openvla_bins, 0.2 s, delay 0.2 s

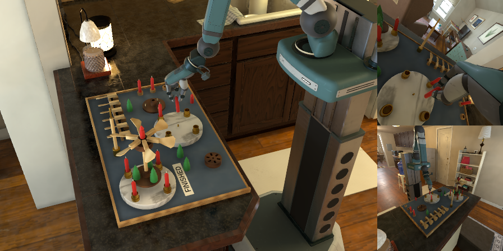R -44 -99 1584, 2 76 65, -100 0 3, 1, tips 15 35 124, 16 57 126, 7 45 64. Base. Camera 2008, -1 -76 -65

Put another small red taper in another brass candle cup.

121 144 113 127 120 122 0 128 128 128 128 128 128 128 128 128 128 128 128
